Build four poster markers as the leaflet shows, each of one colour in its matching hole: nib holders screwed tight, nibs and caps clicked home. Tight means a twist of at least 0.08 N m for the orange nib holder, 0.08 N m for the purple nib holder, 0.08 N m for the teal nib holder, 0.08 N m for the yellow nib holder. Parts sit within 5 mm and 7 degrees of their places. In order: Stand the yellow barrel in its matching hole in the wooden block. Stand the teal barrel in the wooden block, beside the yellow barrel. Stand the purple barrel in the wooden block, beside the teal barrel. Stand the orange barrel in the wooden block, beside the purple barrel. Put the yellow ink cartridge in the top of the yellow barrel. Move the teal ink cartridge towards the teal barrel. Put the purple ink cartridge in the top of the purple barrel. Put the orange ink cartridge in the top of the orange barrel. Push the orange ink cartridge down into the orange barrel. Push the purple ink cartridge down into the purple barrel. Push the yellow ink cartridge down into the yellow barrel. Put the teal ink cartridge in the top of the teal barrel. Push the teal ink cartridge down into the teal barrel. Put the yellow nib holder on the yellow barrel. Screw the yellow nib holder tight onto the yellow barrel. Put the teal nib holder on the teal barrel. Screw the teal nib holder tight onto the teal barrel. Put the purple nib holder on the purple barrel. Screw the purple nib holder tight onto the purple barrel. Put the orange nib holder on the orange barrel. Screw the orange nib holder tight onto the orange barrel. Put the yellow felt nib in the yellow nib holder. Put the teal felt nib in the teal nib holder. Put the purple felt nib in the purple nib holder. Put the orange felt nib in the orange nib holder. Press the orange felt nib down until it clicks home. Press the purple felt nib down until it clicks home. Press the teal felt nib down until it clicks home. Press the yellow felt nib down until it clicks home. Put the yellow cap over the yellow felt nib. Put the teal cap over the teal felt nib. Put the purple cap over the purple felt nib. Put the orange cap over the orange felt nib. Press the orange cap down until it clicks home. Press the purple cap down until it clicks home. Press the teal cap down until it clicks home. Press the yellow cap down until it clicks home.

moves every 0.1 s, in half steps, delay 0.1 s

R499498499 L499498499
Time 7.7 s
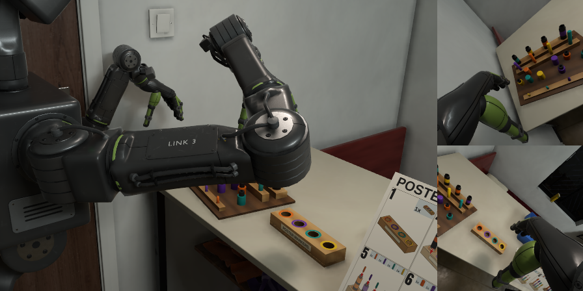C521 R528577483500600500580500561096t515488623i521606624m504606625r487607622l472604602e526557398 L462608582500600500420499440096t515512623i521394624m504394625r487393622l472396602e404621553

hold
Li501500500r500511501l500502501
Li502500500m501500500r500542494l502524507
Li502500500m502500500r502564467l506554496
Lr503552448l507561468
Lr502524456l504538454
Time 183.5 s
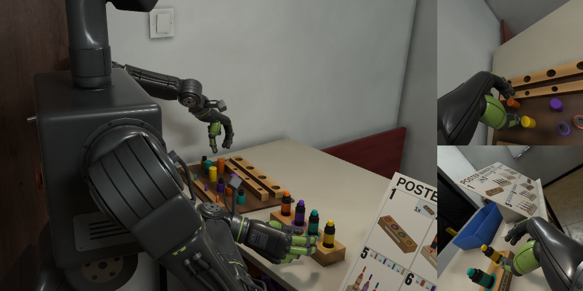C521 R554639474583527548550501413032t515523624i523570626m506571626r490540566l479539560e515630401 L502632592504600500439503421036t515479625i523428626m506428625r490460566l479461560e413564555

L449528581499476506500
L455536569499480506500
L470538545501484504500
L485534520502490503500
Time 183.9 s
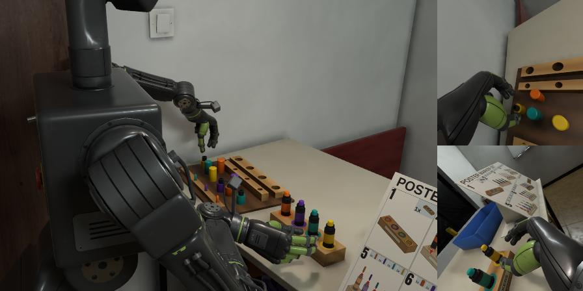C521 R554639475583527548550501413032t515523624i523570626m506571626r490540566l479539560e515630401 L493640607500600499452499412036t515479625i523428626m506428625r490460566l479461560e415565556

L496522505501496502500
hold
hold
hold
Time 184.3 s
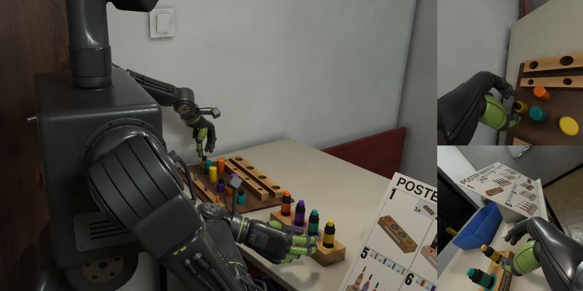C521 R554639474584527548550501413032t515523624i523570626m506571626r490540566l479539560e515630401 L492643608499600499453499412036t515479625i523428626m506428625r490460566l479461560e416565556

hold
hold
L501496497
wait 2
L497498499
L496504501
L496516501500498500500
L499528498
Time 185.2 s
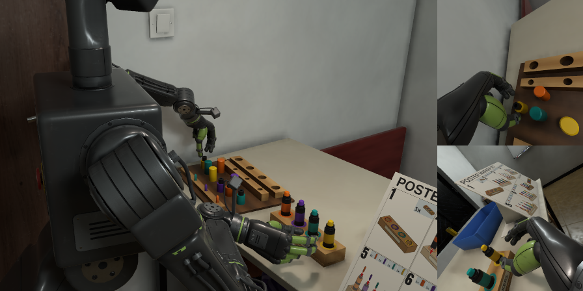C521 R554639474584527548550501413032t515523624i523570626m506571626r490540566l479539560e515630401 L492644608500600499453499411036t515479625i523428626m506428625r490460566l479461560e417566556

L498536497
L498536497t500493500i500506500m500505500
L499526498
L501512497i500506500m500505500
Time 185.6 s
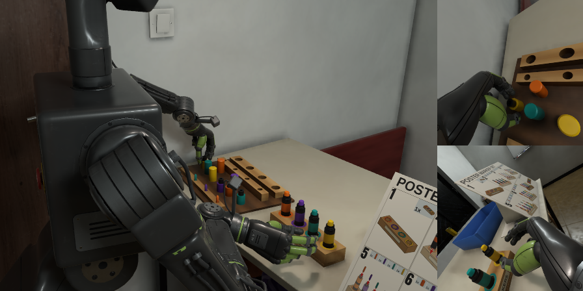C521 R554639474583527548550501413032t515523624i523570626m506571626r490540566l479539560e515630401 L492652608499600499454499411030t515476625i523431626m506430626r490460566l479461560e420567557

Lt500495500i500506500m500505500
Lt500495500i500506500m500505500
Li500506500m500505500
Lt501496499i500503499m500502499
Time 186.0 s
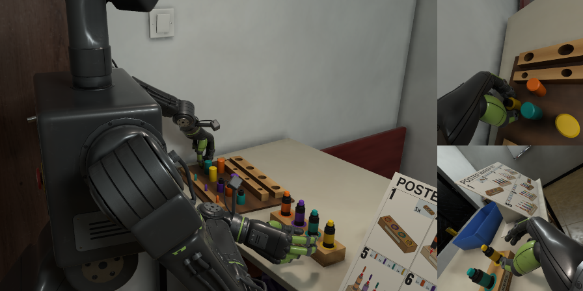C521 R554639474583527548550501413032t515523624i523570626m506571626r490540566l479539560e515630401 L492653608499600499454499411020t514471625i524437626m506435626r490460566l479461560e420567557

Lt501489497i499505498m500504498r500500498l500500499
Lt502483494i499507497m500506497r500500497l501500497
Lt502481494i499509497m500508497
Re480510499 Li498510497m500509497r500500497l501499497
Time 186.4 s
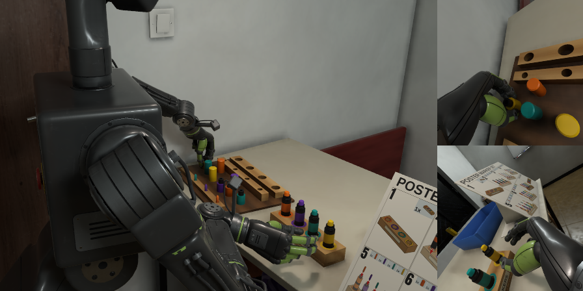C521 R554639474584527548550501413032t515523624i523570626m506571626r490540566l479539560e515630401 L492653608499600499454499411018t514470624i524437626m506436625r490460564l479461558e420567557

Re459520497 Lr500500497l501500498
Re449522496 Ll500500498
R498498497e451520499 Lr500500497l500500498
R498500497500500500500e468512500
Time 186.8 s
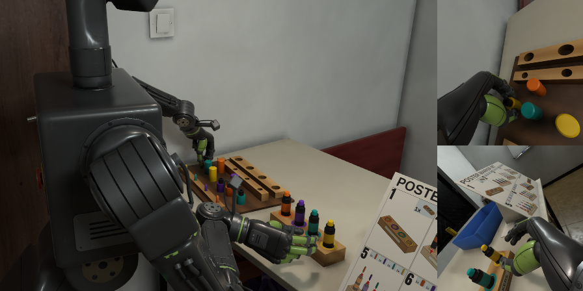C521 R554639474583527548550501413032t515523624i523570626m506571626r490540566l479539560e506635399 L492653608500600499454499411017t514469624i524438626m507436626r490460561l479460555e420567557

Lr500499497l500499498
hold
hold
R512502504e516492509 L499476496t503483495i499510497m499509496r500499498l500499498
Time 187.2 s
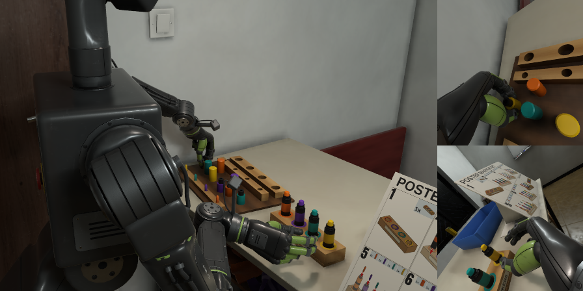C521 R554640474583527548550501413032t515523624i523570626m506571626r490540566l479539560e504635399 L492653608499600499454499411017t514469624i524438626m507436626r490459558l478459553e420567557

R525504512e532484515 L503454491
R529506514e537480518 L513432477499498498500
R529506514e535478520 L527422458496496498500r499498499
R537508518e535476522 L538424438497496499500
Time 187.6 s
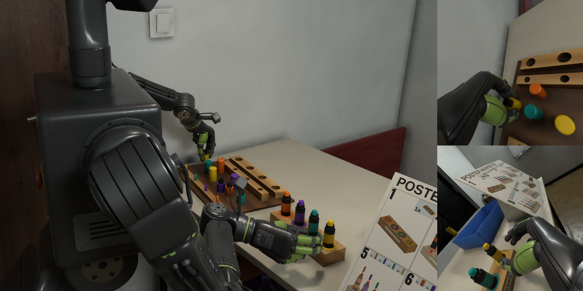C521 R559641477584527548549501413032t515523624i523570626m506571626r490540566l479539560e511631403 L494642605500600499455499411017t515470624i524438626m506437625r490458556l478459551e416565556

R541512521e532474526 L545434424497496499500
R536510517e526478524 L552448416497494499500
R526506514e517482518 L554458412496494498500
R516504509e512486514 L556464408496496498500
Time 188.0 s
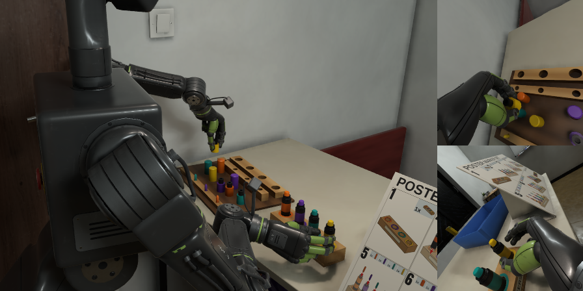C521 R567643482584527548549501413032t515523624i523570626m506571626r490540566l479539560e517627407 L504630589501600497459498409017t515470624i524438626m506437625r490457556l478458551e419564557

R508500504e511490509 L555468407496496498500
R503498501e506494505 L557472406497496499500
R501498497t500505500i500494500m500495500 L557478406496496501500
L557482406494496499500
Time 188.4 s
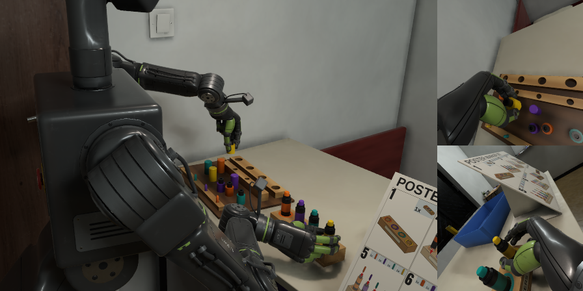C521 R569644483583527548550501413032t515523624i523570626m506570626r490540566l479539560e519625408 L516624569502600495461496408017t515470624i524438626m506437625r490457556l478458551e432565559

Rt500505500i500494500m500494500 L558484405496496498500
Rt500504500i500494500m500494500 L557486406497494499500
Rt500504500i500494500m500495500 L557488403497494499500e589502492
Rt500499500i500499500 L557490403496496498500e594498485
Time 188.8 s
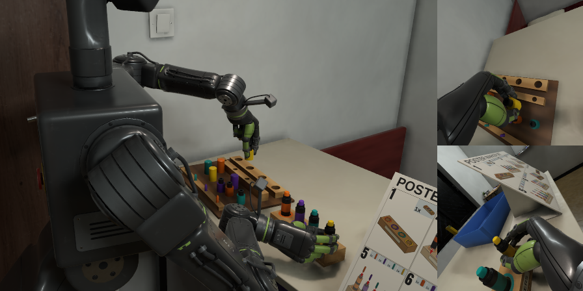C521 R569644483583527548550501413021t515528625i524563626m506564626r490540566l479539560e518625408 L529621549503600492465494406017t515470624i524438626m506437625r490457556l478458551e450566558

Rt501512497i499494498m500495498r500500499l500500499 L558492405496496498500e596498478
Rt502524492i498489496m500491495r500500497l500500497 L557494406497496499500
Rt503533487i498484494m499486493l501500497 L557494406497496499500
Rt503531488r500500497 L557496403496496498500
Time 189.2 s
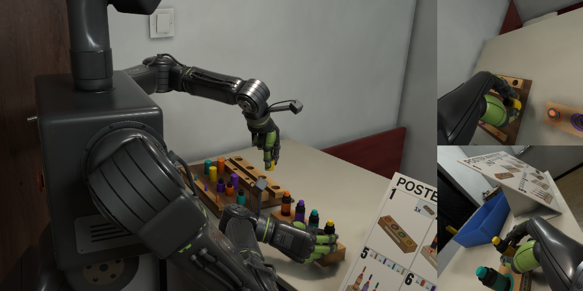C521 R569644483583528548550501413018t515529624i524562626m506562625r490540564l478539558e519626408 L542620529505599490468492406017t515470624i524438626m506437625r490457556l478458551e471567552

Rt504531488i497483494m499485493r500500497l501501497 L557500403496496498500
L557502406496496498500e588506440
Rr500500497 L557504406496494498500e581504438
Rr500500497l500500498 L557506406498494497500
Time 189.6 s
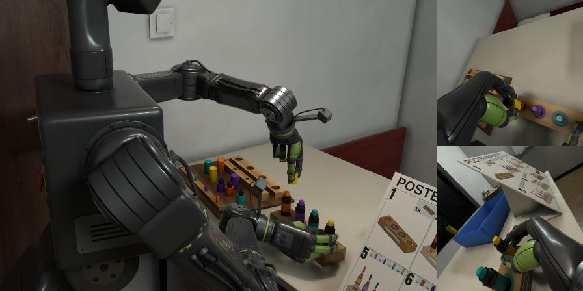C521 R569644483583527548550501413017t515530624i523562626m506562625r490540561l479540555e518625408 L554620509506599488471490405017t515470624i524438626m506437625r490457556l478458551e490568540

L554512405499496498500
Rr500501497l500500498 L553512411496496498500
L546518422
L530524448499498498500e532510451
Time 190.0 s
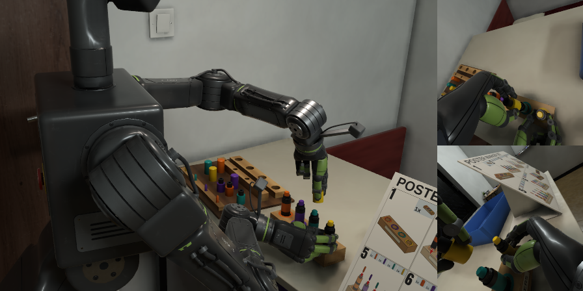C521 R569644483583527548550501413017t515530624i523562626m506562625r490540558l479540553e518625408 L566623489507599486475488404017t515470624i524438626m506437625r490457556l478458551e504572524

Rr499501499l500501499 L514526474499498498500
L503516491
hold
Rt503531487r500502499l500501499
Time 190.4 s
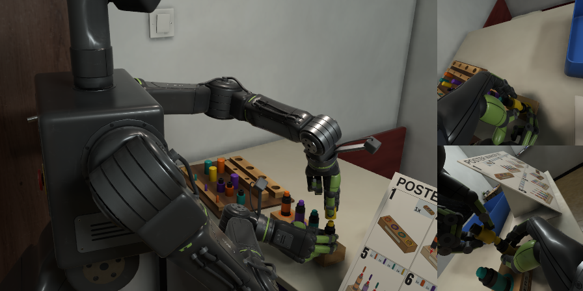C521 R569644483583527548550501413017t515530624i523562626m506562625r490541557l478541551e519625408 L570628484508599485476488404017t515470624i524438626m506437625r490457556l478458551e506573520

Lt503482494i498511496m500508497
hold
hold
L497498499
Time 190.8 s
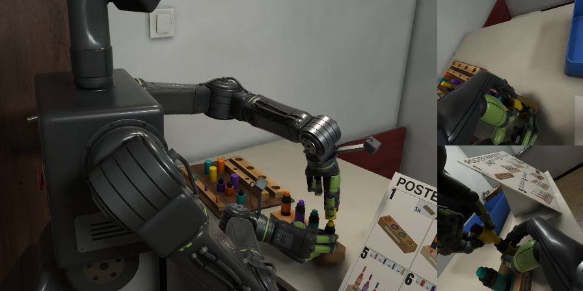C521 R569644483583527548550501413017t515530624i523562626m506562625r490543556l478542551e519625408 L570628484508599485476488404017t515470624i524438625m506437625r490457556l478458551e506573521

R497498499
L497498499
hold
hold
L499498498
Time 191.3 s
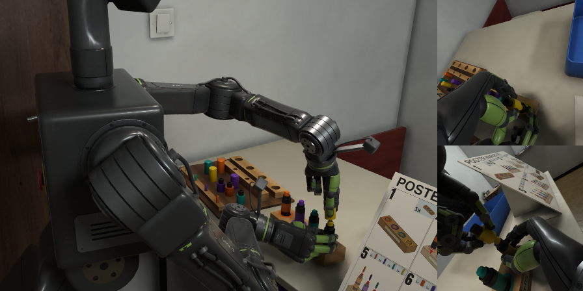C521 R569644483583527548550501413017t515530624i523562626m506562625r490543556l478542551e518625408 L569628484508599485476488404017t515470624i524438625m506437625r490457556l478458551e506573521

L499504498502500499500
L498514497502500496500
L497518495
L498516497502500499500
L499508496
